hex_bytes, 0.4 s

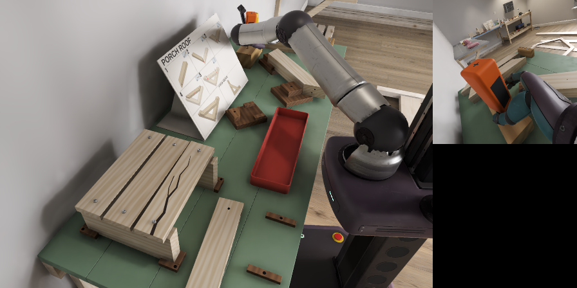R 159 610 1356, -20 57 79, 97 0 24, 71, tips 15 3 124, 24 89 125, 6 89 126, -10 40 66, -21 39 59. Base. Camera 721, 0 67 74, 100 0 0

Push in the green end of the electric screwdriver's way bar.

81B74E72F8008008002B07F87AC7FE80083E80080083E800800800800800800800800800800
